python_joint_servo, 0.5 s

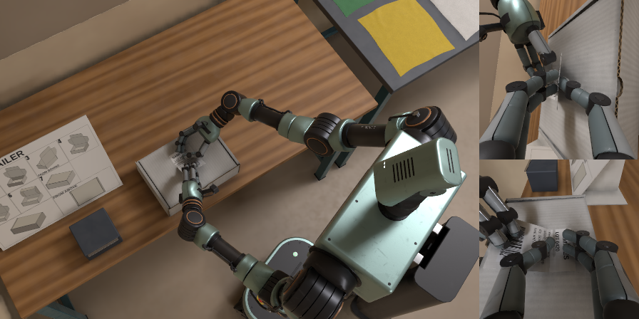R joints 35 -6 37 57 -63 -4, 628 11 908, 24 81 -54, 96 -28 0, 10, tips 0 -14 146, 12 13 146, -12 12 147. L joints 3 -5 82 56 -53 -55, 562 41 922, 56 -70 -44, -53 11 -84, 0, tips 0 6 146, 12 -8 147, -12 -8 146. Torso joints 851. Base. Camera 160 475 2476, 18 -33 -93, -79 -61 6
right.servo_j([0.616, -0.101, 0.653, 0.986, -1.101, -0.071])
right.gripper.move(0.010)
right.move_thumb(0.000, -0.014, 0.146)
right.move_index(0.012, 0.013, 0.146)
right.move_middle(-0.012, 0.012, 0.147)
left.servo_j([0.052, -0.085, 1.434, 0.969, -0.923, -0.961])
left.gripper.move(0.000)
left.move_thumb(0.000, 0.006, 0.146)
left.move_index(0.012, -0.008, 0.147)
left.move_middle(-0.012, -0.008, 0.146)
torso.move(0.851)
base.move(0.000, 0.000, 0.000)

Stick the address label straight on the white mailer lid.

right.servo_j([0.615, -0.102, 0.654, 0.986, -1.100, -0.071])
right.gripper.move(0.012)
right.move_thumb(0.000, -0.014, 0.145)
right.move_middle(-0.012, 0.016, 0.148)
left.servo_j([0.038, -0.083, 1.465, 0.961, -0.935, -0.945])
left.gripper.move(0.018)
left.move_thumb(0.000, 0.020, 0.145)
left.move_index(0.012, -0.016, 0.147)
left.move_middle(-0.012, -0.016, 0.146)
